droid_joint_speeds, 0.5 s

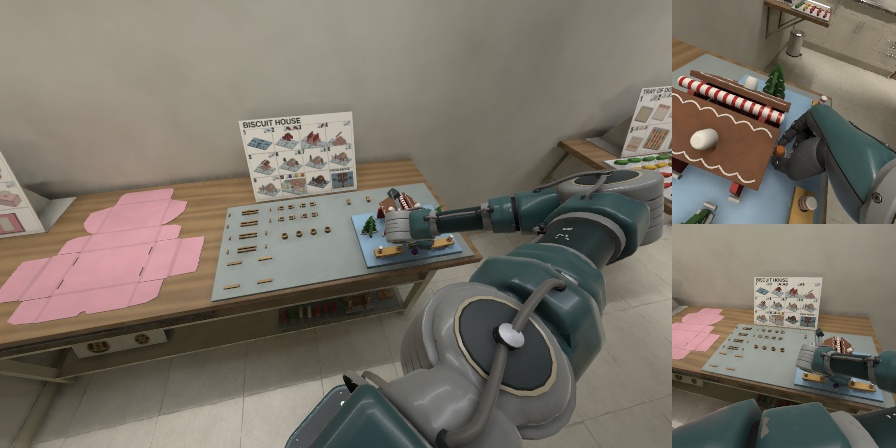R joints 90 101 -128 121 32 -84 168, 277 -543 43, 33 -21 -92, -54 -84 0, 6, tips 15 31 125, 16 60 126, 6 44 74, -10 40 66, -22 39 59. Torso joints 708. Base. Head -43 49. Camera 108 -59 627, 48 -45 -75, -68 -73 0

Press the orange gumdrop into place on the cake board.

[0.00, 0.02, 0.02, 0.01, 0.00, 0.00, -0.02, 1.00, 0.001, 0.001, 0.000, 0.000, 0.002, 0.002, 0.000, 0.001, -0.007, 0.000, 0.000, -0.006, 0.000, 0.000, -0.005, 0.000, 0.000, 0.000, 0.000, 0.00, 0.00]
